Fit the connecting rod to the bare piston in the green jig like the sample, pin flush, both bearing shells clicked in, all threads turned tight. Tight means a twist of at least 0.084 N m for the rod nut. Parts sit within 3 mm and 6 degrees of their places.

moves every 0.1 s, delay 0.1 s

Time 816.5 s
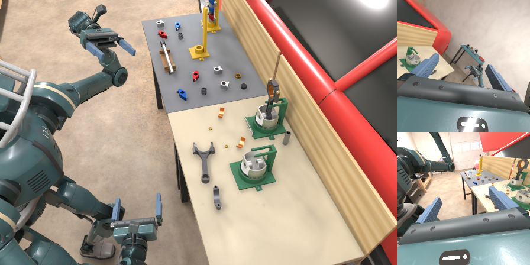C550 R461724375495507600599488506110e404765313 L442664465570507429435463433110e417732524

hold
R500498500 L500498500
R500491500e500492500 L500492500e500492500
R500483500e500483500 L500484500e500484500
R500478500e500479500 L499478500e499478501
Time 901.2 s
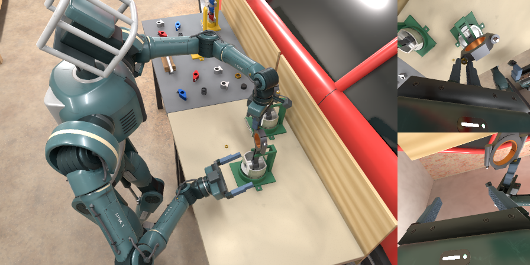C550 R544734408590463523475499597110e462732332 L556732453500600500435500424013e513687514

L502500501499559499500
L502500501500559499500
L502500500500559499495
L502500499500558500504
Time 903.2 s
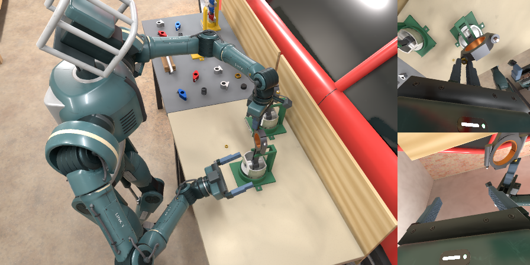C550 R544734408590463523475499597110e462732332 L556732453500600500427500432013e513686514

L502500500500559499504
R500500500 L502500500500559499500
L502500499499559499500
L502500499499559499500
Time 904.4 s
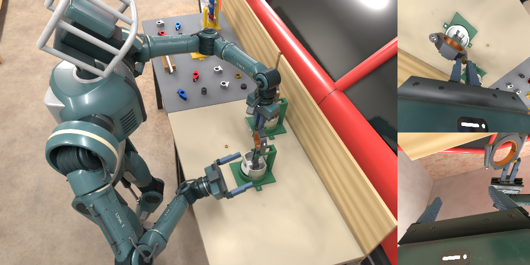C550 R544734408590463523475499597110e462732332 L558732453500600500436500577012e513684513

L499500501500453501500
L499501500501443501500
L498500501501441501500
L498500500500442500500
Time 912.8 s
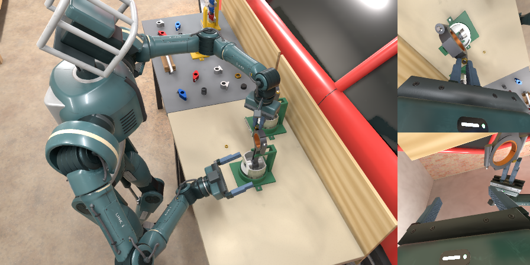C550 R544734408590463523475499597110e462732332 L558733453500600500428500570020e513684514

L499500499500472500500
L499500499500453500500
L499500501500449500500
L499500501500449501500
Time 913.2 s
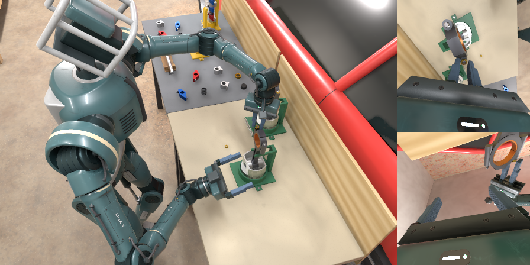C550 R544734408590463523475499597110e462732332 L557733453500600500402500520017e513685514

L499500500500449501500
L498500500501450501500
L498500500501450501500
L499501499500449500500
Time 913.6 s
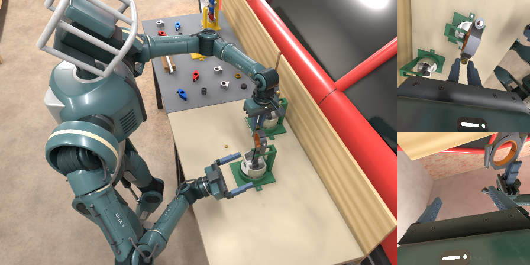C550 R544734408590463523475499597110e462732332 L557733453500600500411500454017e513685514

L499501499500457500493
L500500500500496500500
L501500501500537500494
L501500501500555499500
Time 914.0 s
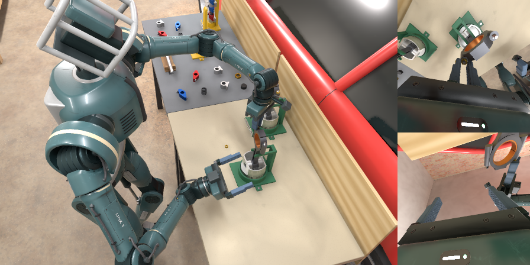C550 R544734408590463523475499597110e462732332 L556733453500600500421500439014e513686514

L502500501500558499500
L502500500500559499500
L502500500499551500510
L500499500500509500503
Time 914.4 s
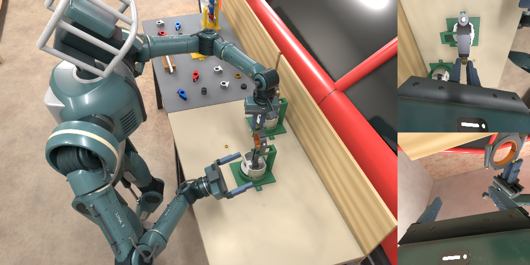C550 R544734408590463523475499597110e462732332 L557733453500600500402500519017e513685514

L499499500500465500500
L498500500500445500500
L498501500501442501500
L499500499501441501500
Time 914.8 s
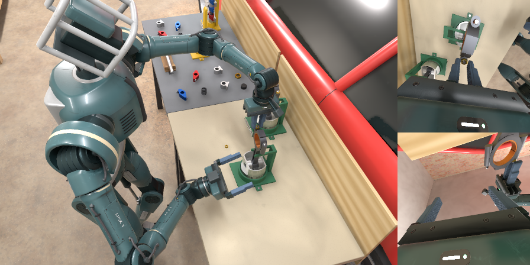C550 R544734408590463523475499597110e462732332 L556733453500600500412500452017e513685514

L499500498500449501493
L499501499500491500500
L501501501500535500495
L502501501500555499500
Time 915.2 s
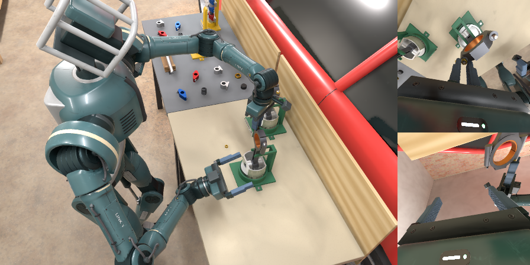C550 R544734408590463523475499597110e462732332 L556733453500600500421500439013e513686514

L502500501499559499500
L502500501499559500500
L502500500500550500504
L500500499500509500500
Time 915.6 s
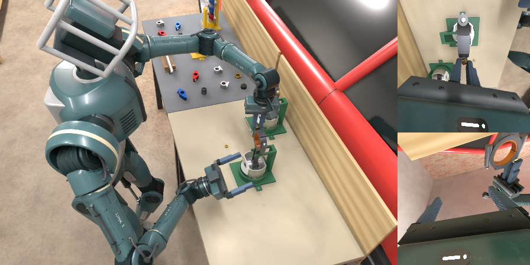C550 R544734408590463523475499597110e462732332 L557733453499600500402499519017e513685514

L499500500500465500500
L498500501500445500500
L498500500501442500500
L498500499501441501500
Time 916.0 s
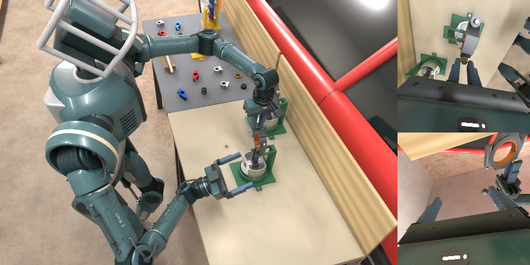C550 R544734408590463523475499597110e462732332 L557733453500600500412500452017e513685514

L499500498500449501493
L500500499500491500500
L501500501500536499495
L502500501499555499500
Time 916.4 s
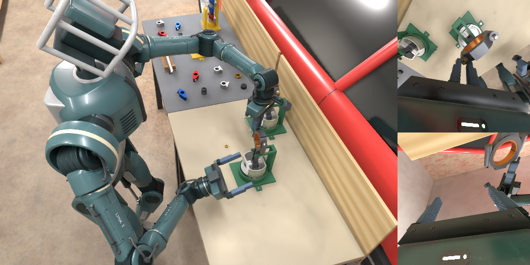C550 R544734408590463523475499597110e462732332 L556733453500600500421500439013e513686514

L502500501499558500495
L502500500500559499504
L502500500500555499500
L501500500500534500500
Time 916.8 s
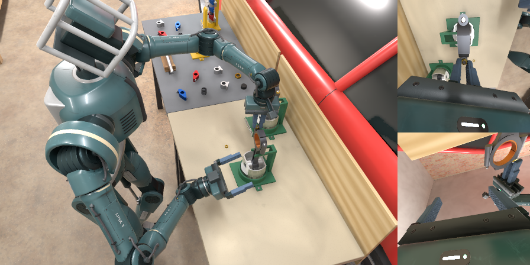C550 R544734408590463523475499597110e462732332 L557733453500600500402500521012e513685514

L500500500500512500500
hold
hold
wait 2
L499500500500475500510
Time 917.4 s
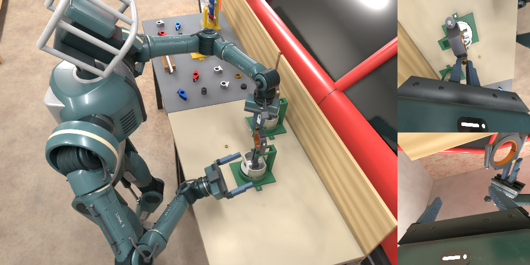C550 R544734408590463523475499597110e462732332 L557733453500600500405500531012e513684514

L498500500500450500505
L498500500500442501500
L499500500500442501500
L499500499501441501500
